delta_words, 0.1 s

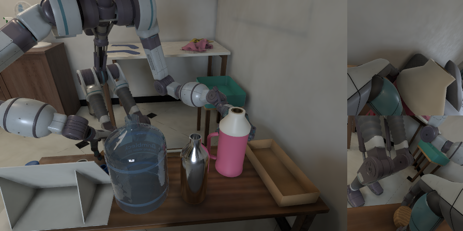R -355 654 787, 1 100 1, 54 -1 84, 45, tips 19 19 153, 31 85 155, 5 84 155. L 252 508 724, -31 34 -89, -94 1 33, 112, tips 21 11 152, 29 -122 156, 5 -120 155. Camera 696, -1 50 87, 100 2 0

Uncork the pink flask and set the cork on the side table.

R right 0 open 1t500500500i500500500m500501500 L right 0 tipaway 0 close 15t501466504i500519503m500514500
